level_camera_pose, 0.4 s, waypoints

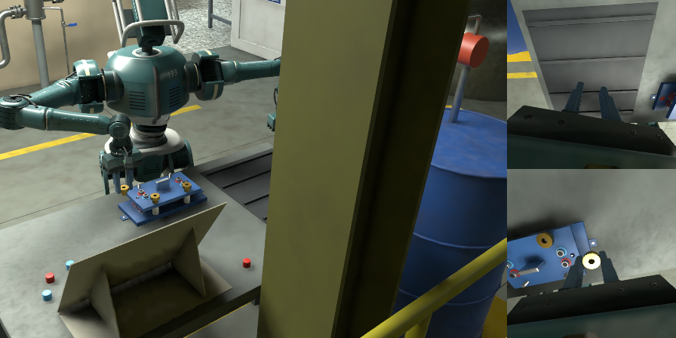R -351 923 1439, 0 100 -1, -78 -1 -63, 29. L 151 872 1677, 0 100 1, -92 0 -40, 30. Base. Camera 1041, 3 50 87, 100 -6 0
R412731610500600499422499437029 L538718669500600501408500460030 B500500500

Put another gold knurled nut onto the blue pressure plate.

R417727633500600499459500409024
